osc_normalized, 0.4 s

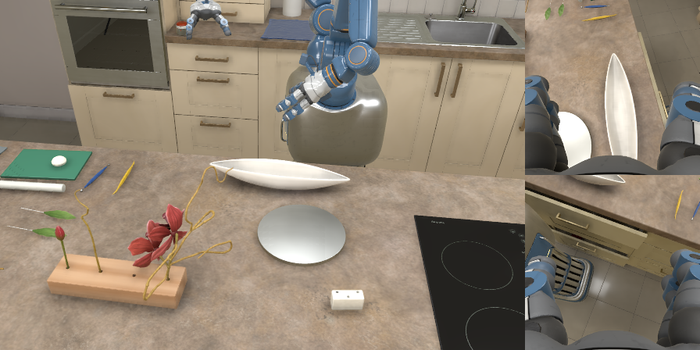R 458 -42 313, -11 73 -68, 98 17 2, 110, tips 0 -68 117, 15 65 118, -15 65 118. L 203 444 286, 79 -17 -59, -24 -97 -5, 115, tips 0 72 116, 15 -71 117, -15 -71 117. Camera 312 1634 871, -2 -82 -57, -100 2 1

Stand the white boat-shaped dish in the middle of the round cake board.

[-0.098, 0.418, -0.203, -0.148, -0.187, 0.253, -0.37, 0.000, 0.067, 0.004, 0.000, -0.068, 0.002, 0.000, -0.068, 0.002, -0.029, 0.003, -0.157, 0.043, 0.285, 0.013, -1.00, 0.000, 0.000, 0.000, 0.000, 0.000, 0.000, 0.000, 0.000, 0.000]
